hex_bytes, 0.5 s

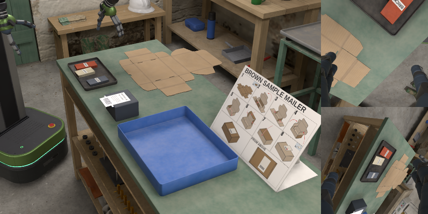R -631 789 1816, 47 79 39, 28 -55 78, 126, tips 0 -75 146, 12 74 147, -12 74 147. L -268 854 2073, 0 100 0, -86 0 51, 126, tips 0 75 145, 12 -74 147, -12 -74 147. Base. Camera 1878, 0 54 84, 100 0 0

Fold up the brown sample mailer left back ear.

7FC8048048008008000008008008008008008008008008007FB7FB804800809800000800800800800800800800800800775C1370B
